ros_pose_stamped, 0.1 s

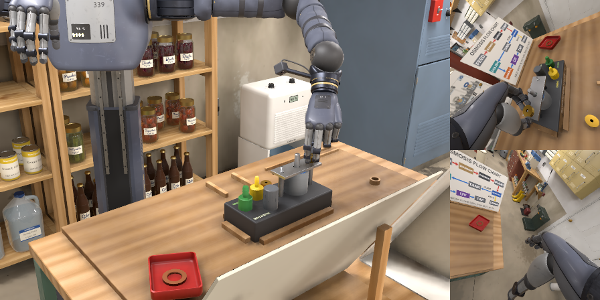R 507 -4 1224, 0 0 -100, 100 0 0, 96, tips 15 -12 123, 21 106 124, 4 106 125, -13 107 122, -28 104 102. L 465 533 978, 0 0 -100, -97 22 0, 19, tips 11 -30 124, 24 -65 125, 6 -63 124, -10 -43 56, -22 -42 50. Base. Camera 1510 294 1445, -92 4 -40, 4 100 0
right_pose: {position: {x: 0.5071, y: -0.0040, z: 1.2239}, orientation: {x: -0.707, y: -0.707, z: 0.001, w: 0.000}}
right_gripper: {position: 0.0960}
right_thumb: {thumb_x: 0.0150, thumb_y: -0.0121, thumb_z: 0.1231}
right_index: {index_x: 0.0211, index_y: 0.1057, index_z: 0.1242}
right_middle: {middle_x: 0.0040, middle_y: 0.1063, middle_z: 0.1253}
right_ring: {ring_x: -0.0125, ring_y: 0.1067, ring_z: 0.1216}
right_little: {little_x: -0.0281, little_y: 0.1044, little_z: 0.1022}
left_pose: {position: {x: 0.4653, y: 0.5331, z: 0.9783}, orientation: {x: 0.623, y: -0.782, z: 0.001, w: 0.000}}
left_gripper: {position: 0.0187}
left_thumb: {thumb_x: 0.0105, thumb_y: -0.0301, thumb_z: 0.1237}
left_index: {index_x: 0.0241, index_y: -0.0650, index_z: 0.1253}
left_middle: {middle_x: 0.0063, middle_y: -0.0626, middle_z: 0.1244}
left_ring: {ring_x: -0.0100, ring_y: -0.0434, ring_z: 0.0556}
left_little: {little_x: -0.0219, little_y: -0.0416, little_z: 0.0504}
base: {forward: 0.0000, left: 0.0000, turn_left: 0.000}

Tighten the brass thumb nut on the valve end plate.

right_pose: {position: {x: 0.5069, y: -0.0049, z: 1.2241}, orientation: {x: -0.707, y: -0.707, z: 0.000, w: 0.000}}
right_thumb: {thumb_x: 0.0149, thumb_y: -0.0120, thumb_z: 0.1231}
left_pose: {position: {x: 0.4635, y: 0.5297, z: 1.0030}, orientation: {x: 0.626, y: -0.780, z: 0.001, w: 0.000}}
left_gripper: {position: 0.0234}
left_thumb: {thumb_x: 0.0105, thumb_y: -0.0271, thumb_z: 0.1237}
left_index: {index_x: 0.0241, index_y: -0.0680, index_z: 0.1253}
left_middle: {middle_x: 0.0063, middle_y: -0.0656, middle_z: 0.1244}
left_ring: {ring_x: -0.0103, ring_y: -0.0428, ring_z: 0.0558}
left_little: {little_x: -0.0214, little_y: -0.0412, little_z: 0.0508}
